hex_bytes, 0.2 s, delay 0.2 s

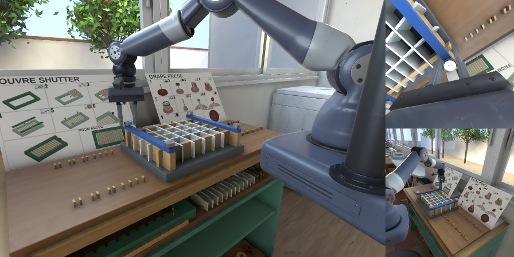R -219 198 714, 0 100 0, -94 0 -35, 34. Base. Camera 317, 0 29 96, 100 -2 0

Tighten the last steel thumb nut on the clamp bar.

8008008007FF803839FFF800800800
